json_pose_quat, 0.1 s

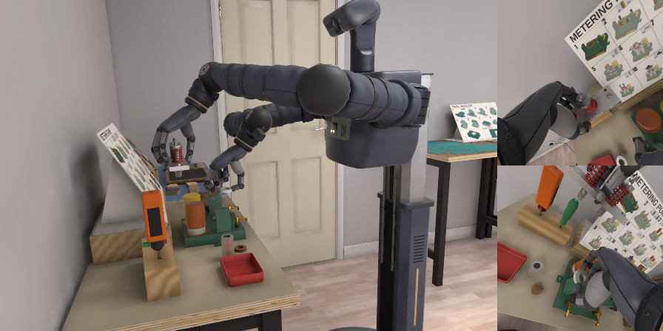R 497 45 154, 1 0 -100, 100 -9 1, 16, tips 17 25 107, 17 67 107, 6 45 63, -10 42 56, -22 42 51. L 625 107 273, 0 0 -100, -100 -1 0, 38, tips 16 -21 124, 21 -74 126, 4 -74 126, -12 -74 122, -28 -70 109. Base. Camera 644 990 426, -22 -95 -20, -97 23 -5
{"right": {"position": [0.497, 0.045, 0.154], "rotation": [0.003, 0.737, 0.676, 0.002], "gripper": 0.016, "thumb": [0.017, 0.025, 0.107], "index": [0.017, 0.067, 0.107], "middle": [0.006, 0.045, 0.063], "ring": [-0.010, 0.042, 0.056], "little": [-0.022, 0.042, 0.051]}, "left": {"position": [0.625, 0.107, 0.273], "rotation": [0.001, 0.711, -0.703, 0.002], "gripper": 0.038, "thumb": [0.016, -0.021, 0.124], "index": [0.021, -0.074, 0.126], "middle": [0.004, -0.074, 0.126], "ring": [-0.012, -0.074, 0.122], "little": [-0.028, -0.070, 0.109]}, "base": [0.000, 0.000, 0.000]}

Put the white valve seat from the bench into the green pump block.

{"right": {"position": [0.483, -0.001, 0.143], "rotation": [0.002, 0.754, 0.656, -0.003], "gripper": 0.001, "thumb": [0.017, 0.030, 0.105], "index": [0.018, 0.061, 0.106], "ring": [-0.010, 0.044, 0.055]}, "left": {"position": [0.624, 0.106, 0.275], "gripper": 0.023, "thumb": [0.017, -0.051, 0.115], "index": [0.020, -0.056, 0.122], "middle": [0.004, -0.064, 0.123], "ring": [-0.012, -0.068, 0.121]}}
